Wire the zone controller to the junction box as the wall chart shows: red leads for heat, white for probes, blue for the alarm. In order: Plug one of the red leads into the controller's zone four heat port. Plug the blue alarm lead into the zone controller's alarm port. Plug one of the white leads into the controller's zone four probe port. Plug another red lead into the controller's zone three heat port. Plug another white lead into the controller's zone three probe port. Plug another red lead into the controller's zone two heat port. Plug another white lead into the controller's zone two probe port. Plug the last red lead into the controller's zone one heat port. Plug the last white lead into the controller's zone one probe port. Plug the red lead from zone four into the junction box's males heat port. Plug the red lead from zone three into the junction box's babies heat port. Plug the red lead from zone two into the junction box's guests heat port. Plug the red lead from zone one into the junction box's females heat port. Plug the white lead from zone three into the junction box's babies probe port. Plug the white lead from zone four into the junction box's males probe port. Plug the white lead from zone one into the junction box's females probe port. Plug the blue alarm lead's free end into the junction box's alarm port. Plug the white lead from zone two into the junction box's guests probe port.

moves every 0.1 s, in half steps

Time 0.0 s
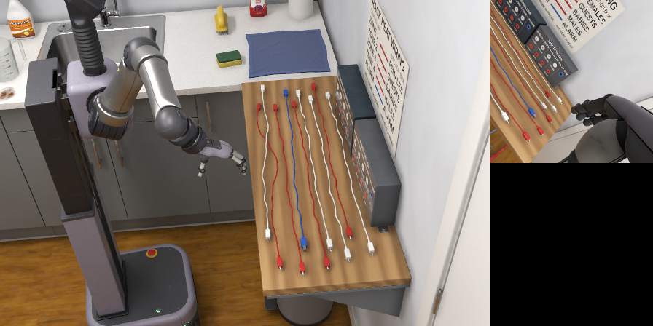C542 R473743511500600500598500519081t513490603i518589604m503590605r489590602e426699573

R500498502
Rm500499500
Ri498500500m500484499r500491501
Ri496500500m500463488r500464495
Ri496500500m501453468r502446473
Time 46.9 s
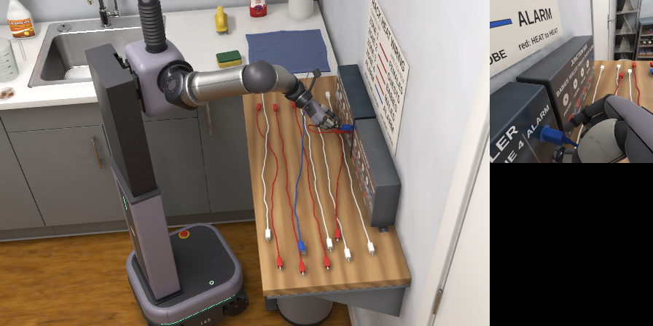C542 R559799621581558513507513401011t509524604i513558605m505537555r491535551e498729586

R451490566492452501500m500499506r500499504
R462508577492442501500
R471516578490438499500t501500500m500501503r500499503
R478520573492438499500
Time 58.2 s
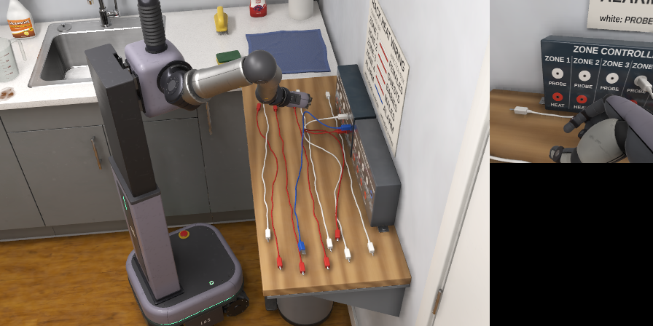C542 R534811667513571569598500481012t512522605i513557605m505537562r491534555e499725592

R470550556502456500500
R477552549500472500500
R486540534
hold
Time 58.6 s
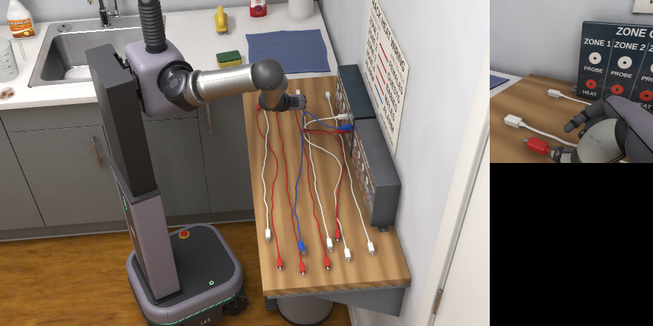C542 R529819675498571571600500502012t512522605i513557605m505537562r491534555e505733595

hold
hold
hold
R500506516500498500500
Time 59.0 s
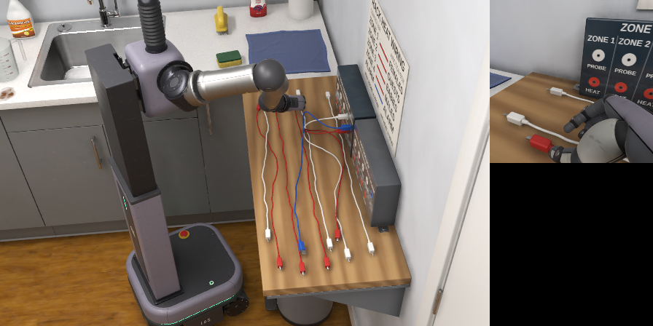C542 R529820676498571571600500502012t512522605i513557605m505537562r491534555e505734596

R499516530500496500500
R499526540500496500500
R501530540500496500500t500505500i500496500
R499532530i500495500
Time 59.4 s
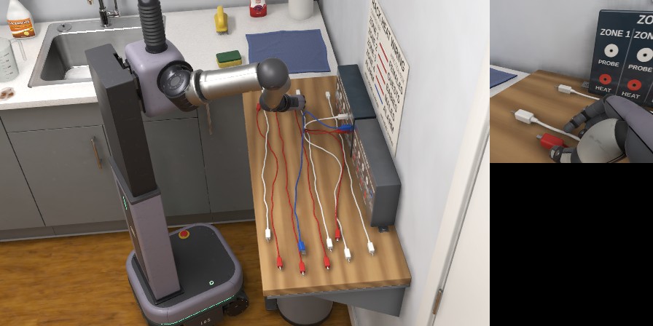C542 R529824681497571571600500504011t512523605i513556605m505537562r491534555e508737602

R498528518t500505500i500495500
Rt501505500i501495500
Rt501505500i501495500
Rt500503499i500496499
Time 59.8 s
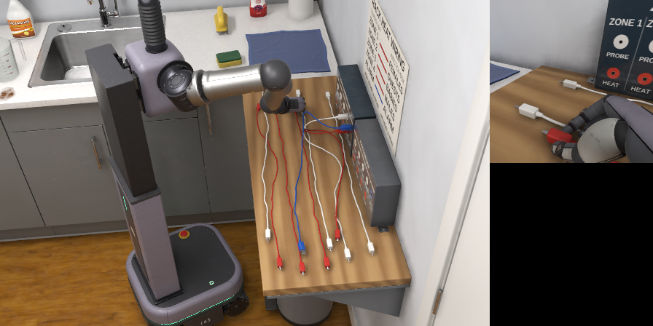C542 R529827683496571571600500505004t513528605i513551606m505537562r491534555e509740604

Rt500509497i501490497m500500498r500500499
R498502502t501512495i502488495m500500497r500500497
R498496500t500507497i501493497
R498474498500504500500t500507498m500500497
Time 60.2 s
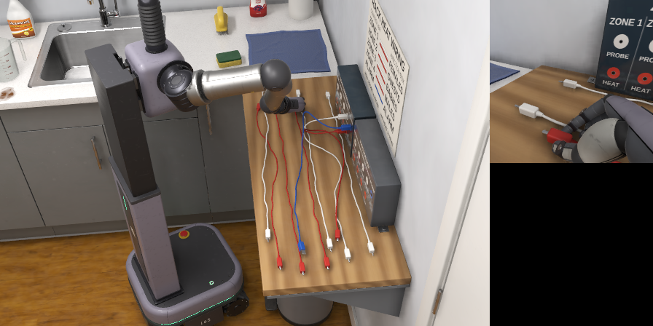C542 R529827683496571571600500505003t513528604i513550605m505537560r491534553e509740604

R499448494500512500500r500500498
R499424488500530500500m500500497r500500498
R500414480500546498500r500500498e474434503
R503418470500558498500t501508498i501492498m500500497r500500498
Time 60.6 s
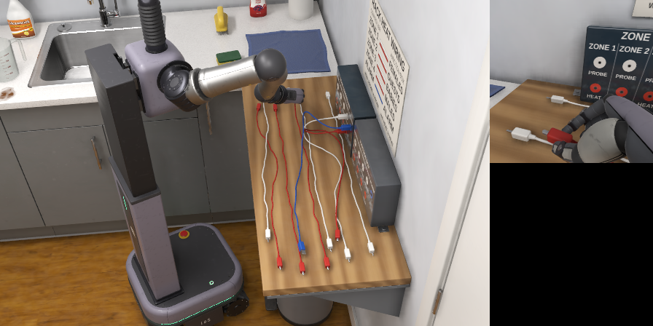C542 R530815681510570570599500486003t512528604i513550605m505537557r492534550e506731604

R507432459500562500500t501510497i502491497r500501498
R510448450500564500500t501511496i502489496m500500498r500501498
R514460446498564500500t501513495i502487495m500500498r500501498
R518472444498564500500t502515495i502486495
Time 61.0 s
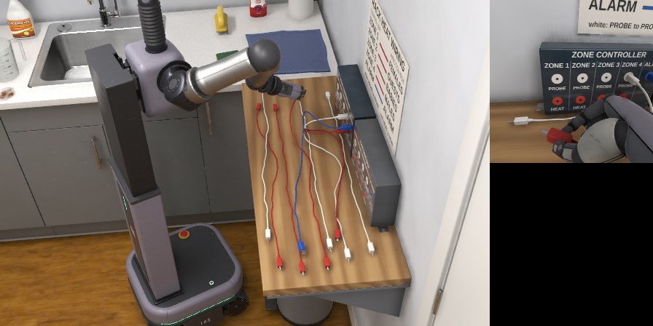C542 R533806672535570562587500450003t512529604i513550605m505537554r491535548e502724605

R520482443498566500500t502516494i503485494m500501498r500501499
R520490443500566498500r500501499
R522496443500566498500
R524502443500564500500i501484494
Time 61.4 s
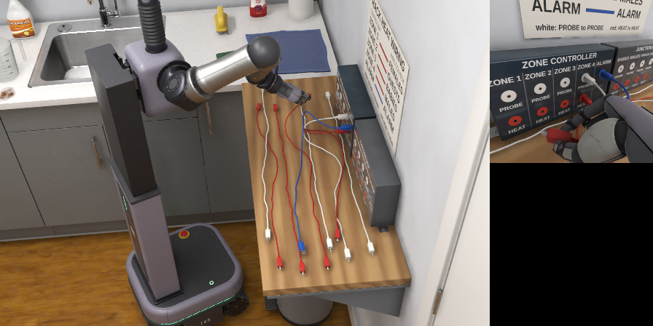C542 R537804661556570544561500421002t512529604i516550605m505538553r491536547e502723608

R528508442498564500500t502512496i500487495
R532518444498564500500t502507498i499491497
R538530449498564500500t502506499i500493498
R548550462500562500500i500493498
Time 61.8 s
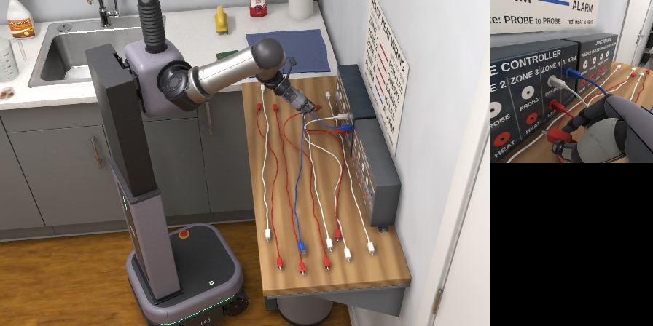C542 R544808650568571519527500404004t513528604i514550605m505538552r491536547e505727612

R560562475500556500500t501507498m500500501
R567558488500538498500t500508498i501492498
R566542494t500510497i501490497
R546522499t500512496i502488496
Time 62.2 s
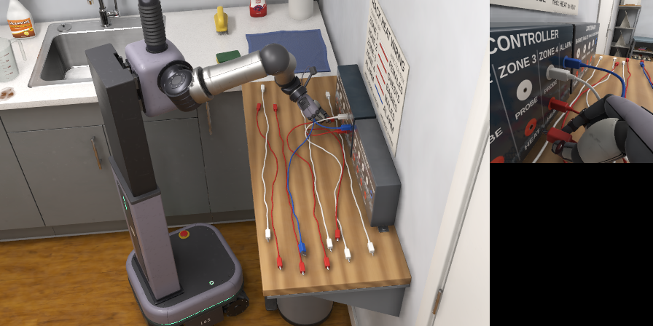C542 R556818647571570504506500400003t513528604i513550605m505538553r491536547e509736618

R522508499500500500500t501514495i502486495
Rt501512496i502488496m500500499
Rt500508498i501492498
hold
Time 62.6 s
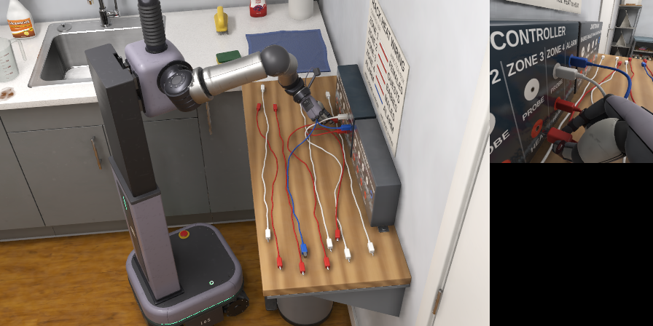C542 R558818647571571504506500400003t513529604i513551606m505538552r491536547e509738619

Rm500500501
R500496500500500502500i502491497
R502496502500500504500
R506496501
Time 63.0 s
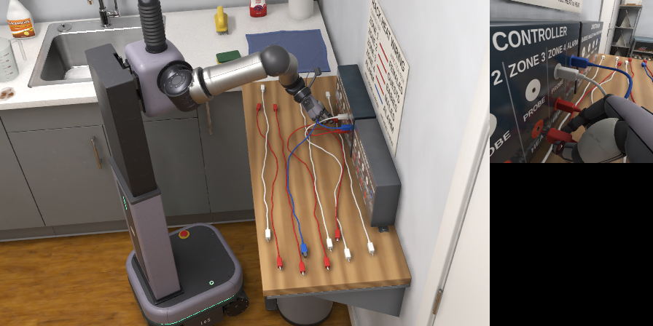C542 R558818647570572504506500400003t512528605i514550606m505538553r491536547e509738619

R508496501
R510498501
R510498503
R515498504
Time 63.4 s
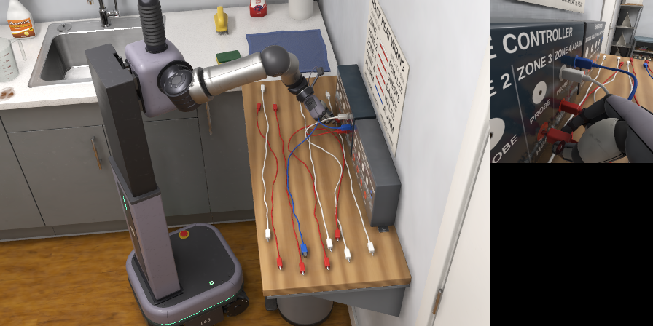C542 R560818647569572504506500400004t512528605i514550606m505538553r491536547e510738619

R515498506
R513498507500498500500t501511497i501489497
R511500505t503513496i502487496m500500499
Rt503514496i502485495
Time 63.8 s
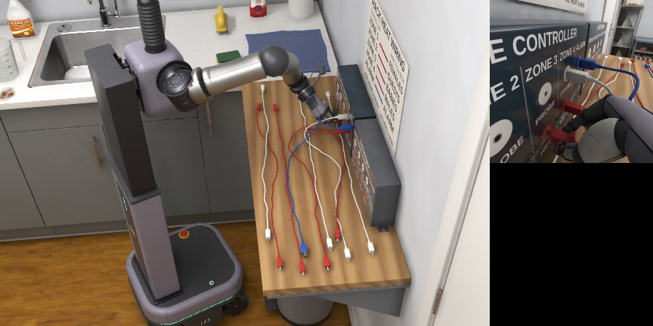C542 R561818648569572504506500400003t510529604i514551606m505538553r491536547e510738619

Rt504515495i503483494
Rt504517494i503482493
Rt504518493i503481492
hold
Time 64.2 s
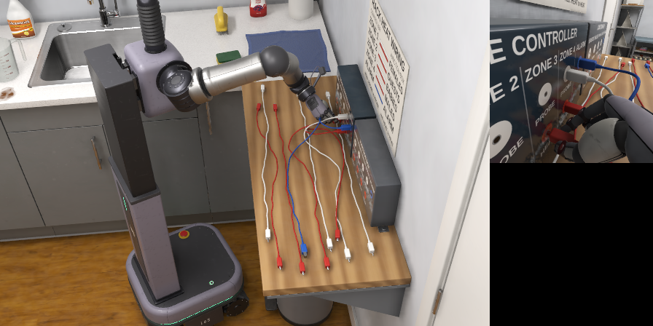C542 R561818648569572504506500400002t510530604i514551606m505538553r491536547e510738619

Rt504518493i501480491
Rt506527487i505471485m500500501
R507500505504502500500t507532483i505466480
R511500509508506499500i500467480
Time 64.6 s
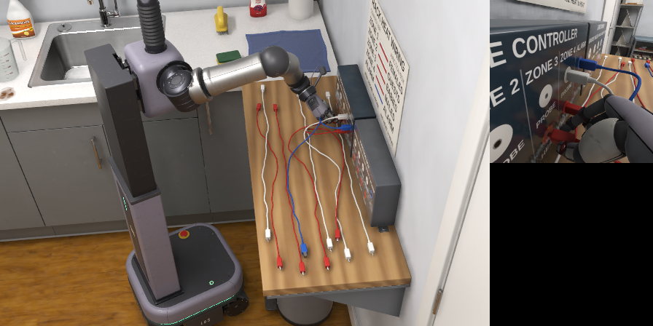C542 R562818647569572504505501400000t508531604i515550606m505538553r491536547e510738619

R513502511512512501500i504466480
R517502510514514500500t509532483i506466480m500500499
R521502512514514500500
R525502511514512500500
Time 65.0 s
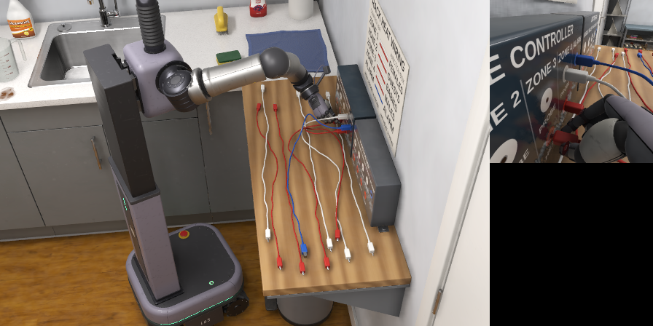C542 R563818647569572503496509400000t504533603i514551606m505538553r491536547e510740619

R528502513
R526504513506504499500
R522504514504500500500
R519504512
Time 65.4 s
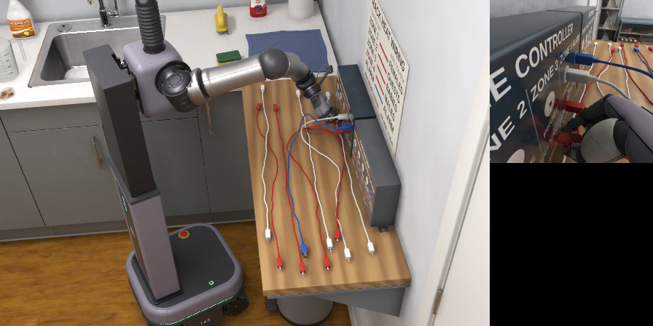C542 R564817648569572503492512401000t501535601i514551606m506538552r491536547e510740619

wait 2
R518506514
R518508516
R518508520
R518510520
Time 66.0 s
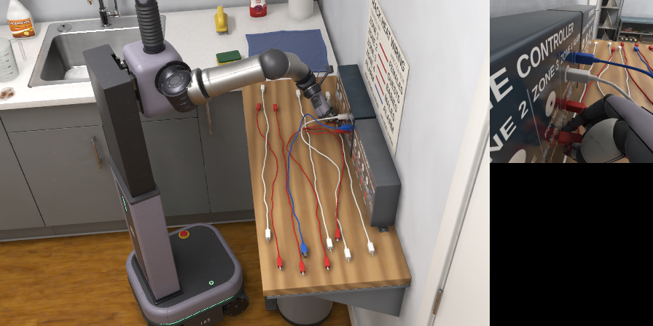C542 R564817648569572503492512401000t501535601i514552606m506538552r491536547e510741619

R518510520
hold
hold
hold
R518508518
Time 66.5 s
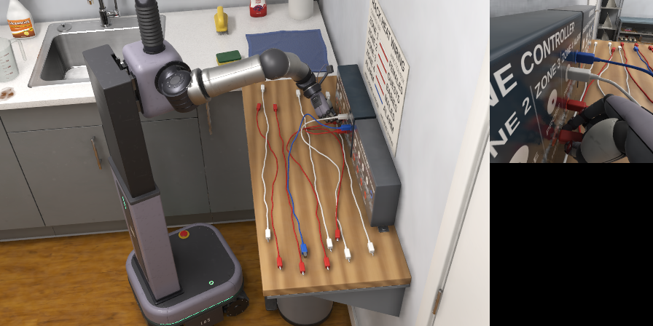C542 R564818648569572503492512401000t501537601i514553606m506538552r491536547e510741620

R518506520
R519506524
R519504524
Rt515524487i507461478
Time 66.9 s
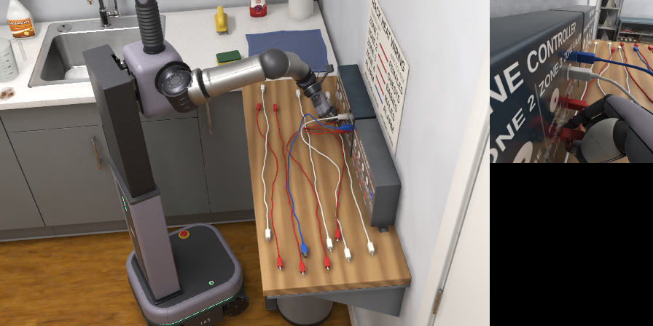C542 R564817649569572503492512401000t502540600i513556607m505538552r491536547e510741620

hold
hold
hold
R518504520
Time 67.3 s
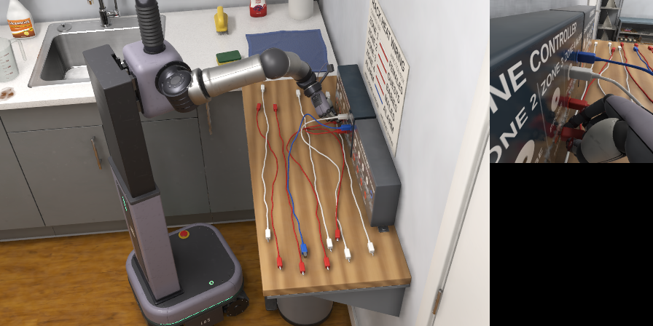C542 R564817649569572503491512401000t502541599i513558607m505538552r491536547e510741621

R519502522
R519500524
R517500524
R517500522t513519489
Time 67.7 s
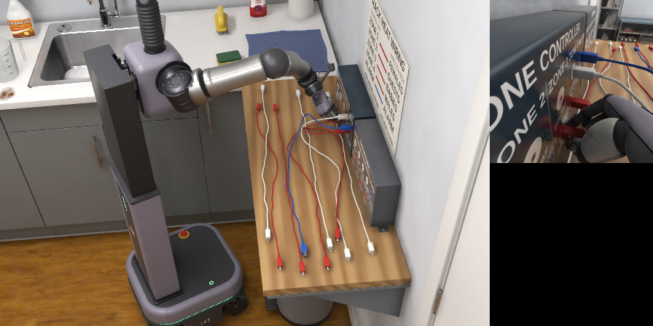C542 R565817650569572503492512401000t505542599i512561607m505538552r491536547e510741621

hold
hold
R508500513496490498500t509515492i506464486
R505500507490484497500t503505498i501487498
R500498504486480498500t500499500i500501500
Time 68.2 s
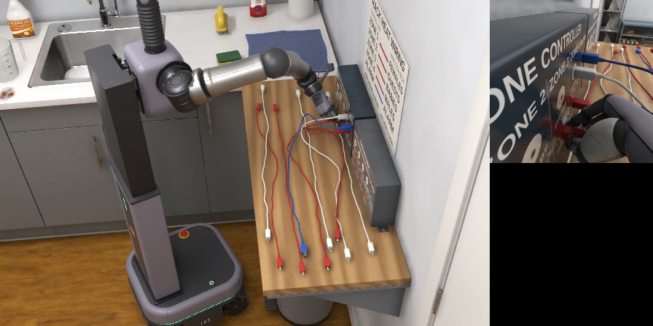C542 R565817651569572503495509401000t504542599i512561607m505538552r491536547e510741622

R498498500486480498500t500498500i500502500
R498498498488484499500t500497500i501502499
R493498493490488499500t500496500i501502499
R482502486494492497500t504488503i502499499m500499504r500499504
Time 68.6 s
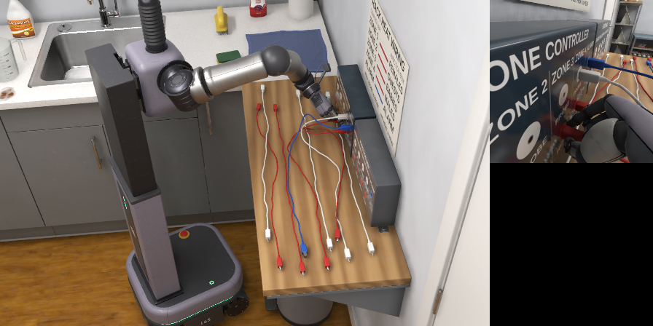C542 R565817651569572504504502400000t504539600i511565606m505538552r491536547e510739621

R472506481t506485504i501496499m500498506
R474506485500500496500t508484504i500493499m500499507r500499504
Rt505492503i500493500m500500505r500499505
Ri500495500m500500504
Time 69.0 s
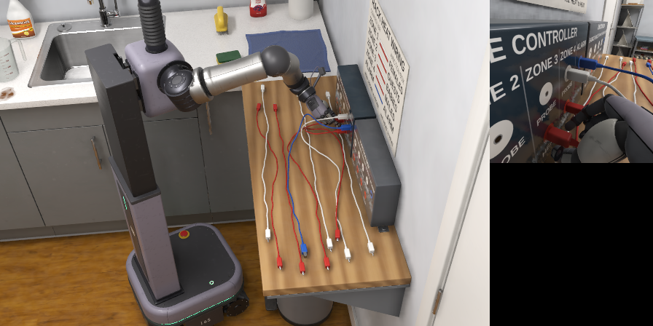C542 R562818648571571505506500400013t512522604i512559605m506536559r492535552e510738620

R496498500m500500502r500499504
Rm500500502
Rr500500501
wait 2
R485478508
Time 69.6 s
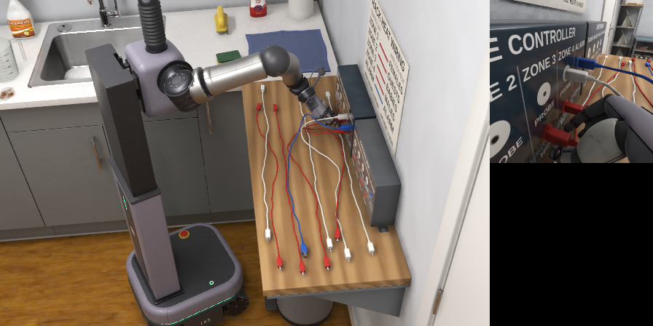C542 R561818647571571504506500400012t512522605i513557605m506536562r492534556e510738619

R468460518
R449452548
R437462580e491486545
R442476609e493506575
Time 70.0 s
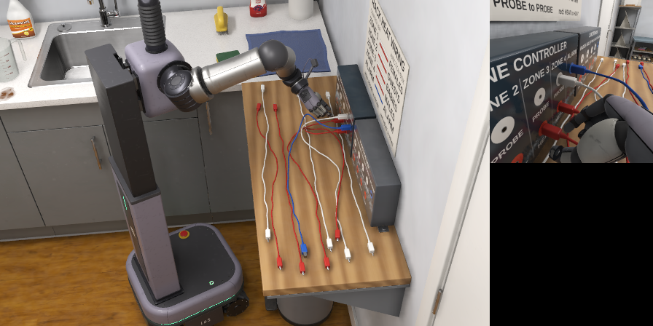C542 R554812654571571505506501400012t512522605i513557605m506536562r492534556e508734622

R456490626498500500500
R475500634
R491508636
R505516634
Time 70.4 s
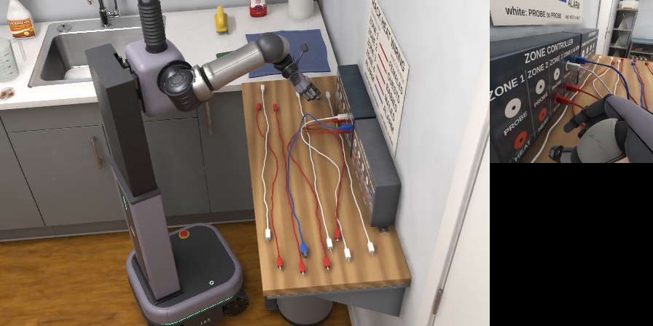C542 R549811676571571503505499400012t512522605i513557605m506536562r492534556e506739640

R514522625
R522530600
R524532570
R518524536
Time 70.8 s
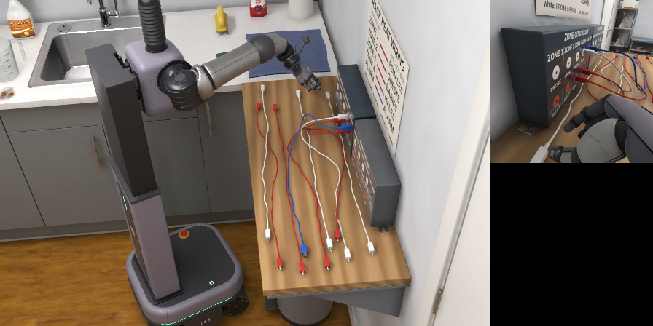C542 R553816695570571503505499400012t512522605i513557605m506536562r492534556e500751656

hold
R502502504
hold
hold
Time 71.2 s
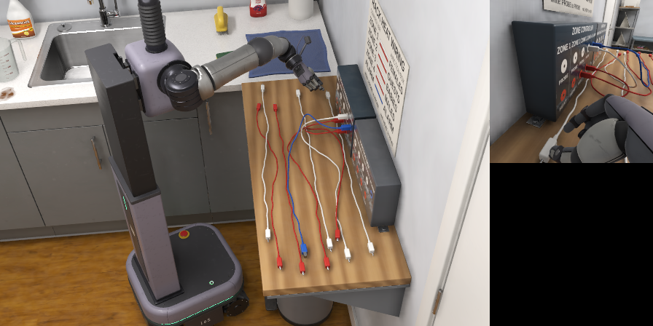C542 R554818697570571504506500400012t512522605i513557605m506536562r492534556e499754658

R508504499t500506500i500495500
R516510498i500494500
R524514497t500507500i500494500
R526516499t500506500i501494500
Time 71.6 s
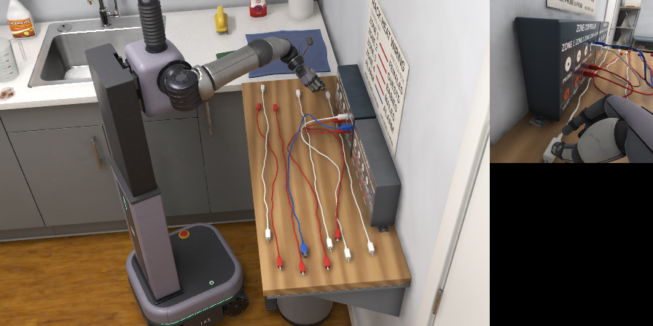C542 R556819697570571504506500400004t512528605i513552606m506536562r492534556e499756658

R528518499t500506500i501494500
R524520499t500506500i501494500
R518522500t500506499i501494499
R510524501t501505498
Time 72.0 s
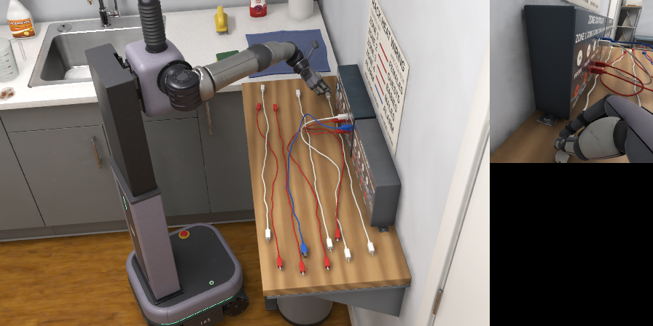C542 R561823697570571504506500400000t513534605i514545606m506536562r492534556e497762660

R502518500t501511496i502490496m500500498r500500498
Rm500500497
R488502499t499505499i500495499r500500497
R480502498m500500497
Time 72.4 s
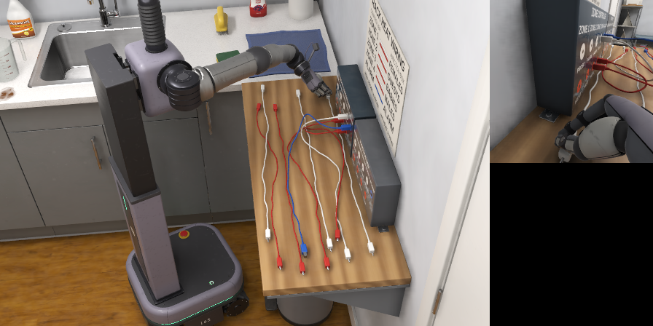C542 R561825697571571504506500400000t514536604i515544606m506537560r492534553e497764660

R471502497t499504498i500496498r500500498
R470502497t500509496i502490496m500500498r500501498
R468502498t500514495i503486495m500500498
R470498499t500516494i502486494m500500498r500501498
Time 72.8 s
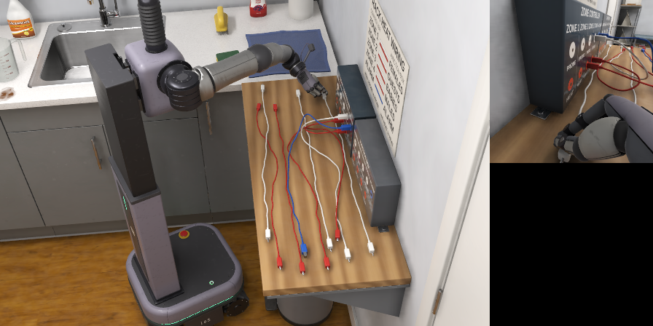C542 R557825696571570504506500400000t515535605i517542605m506537557r492535551e498761659

R476482499500498500500t498508498i498495498m500500499r500500499
R484464498500492500500t498505499i495498499m500500501r500500501
R491460495500476500500t500500499i497499499m500500502r500499502
R495468491500460500500t500493500i498506500m500500504r500499504
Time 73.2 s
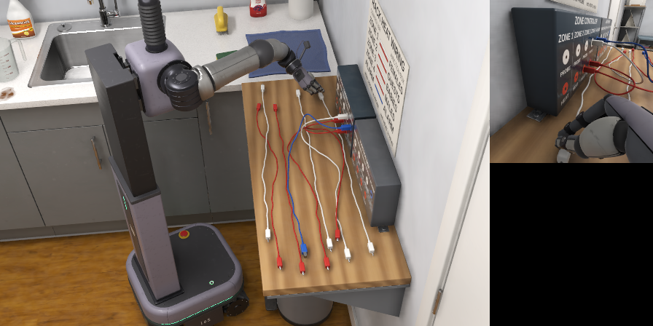C542 R554821696571570508511500401000t512535605i515544606m506537557r492535551e500754656

R496480486500448500500t500488500i498512500m500500505r500499504
R496486484500444500500t500488500
R496490484500442500500i499508500
R498492484500442500500r500500501
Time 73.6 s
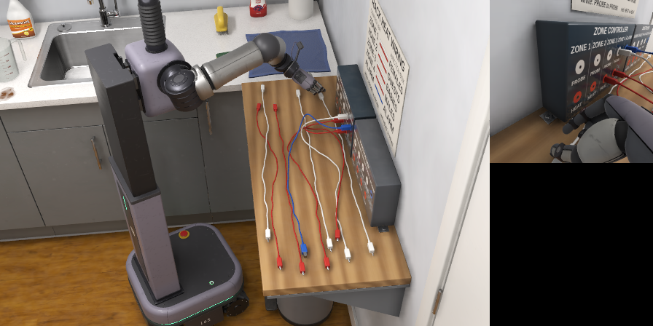C542 R554818695566570527538500408008t513525605i513554606m506536562r492534555e504743646

R498496486500442502500t500499500
R500498484500442502500
R500500484500442500500
R500500486500442500500
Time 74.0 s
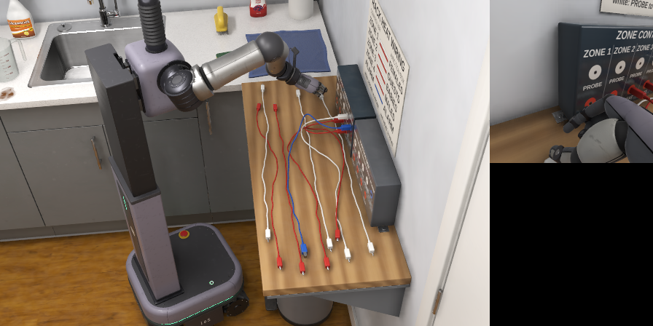C542 R554818693550570550571500430011t513522605i513556606m506537562r492534556e506737635

R501502488500444500500
R503502488500444500500
R502502486500442500500
R502502486500442500500
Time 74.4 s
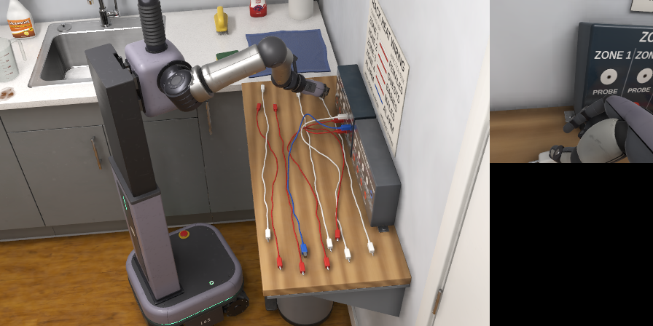C542 R554818691530570564591500458011t513523605i513556606m506537562r492534556e508734624

R502504486500442500500
R502504486500442500500
R502504484500446500500
R502506482500452500500
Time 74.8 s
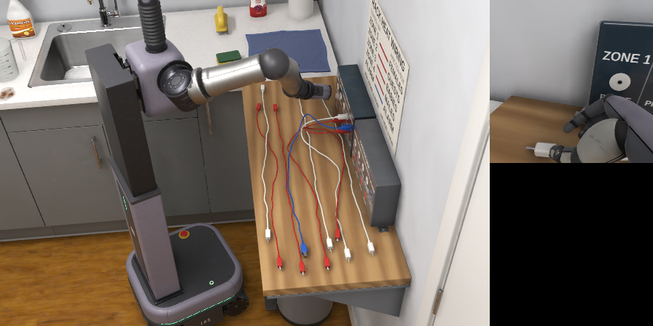C542 R554819689509570570599500487011t513523605i513556606m506537562r492534556e509737611

R500504486500468500500
hold
hold
R498498500
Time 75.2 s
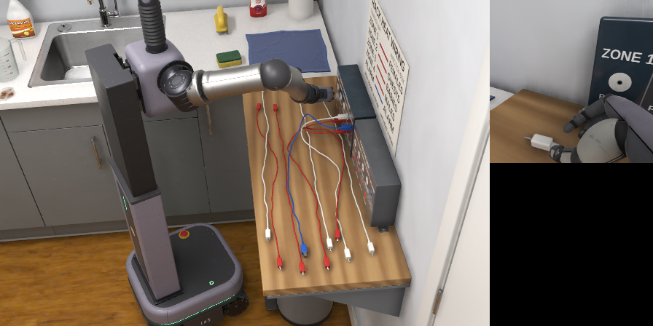C542 R554820686496570571600500505011t513523605i513556606m506537562r492534556e509740605

hold
R498500504500498500500
R499512522500486500500
R499526540500474500500t500505500i500495500
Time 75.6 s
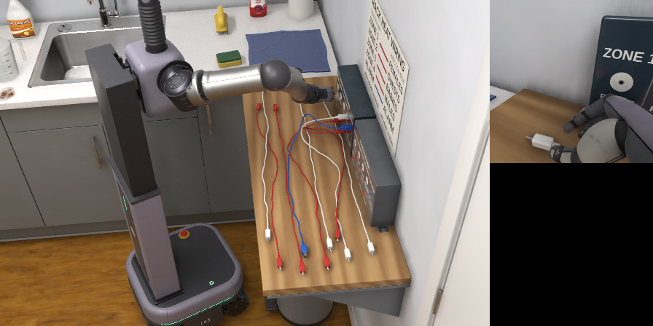C542 R554820687496570571600500506011t513523605i513556606m506537562r492534556e509741605

R499538542500476500500t500506500i500494500
R500542532t500506500i500494500
R498528518t500506500i501493500
R493518509498498500500t500505500i501495500
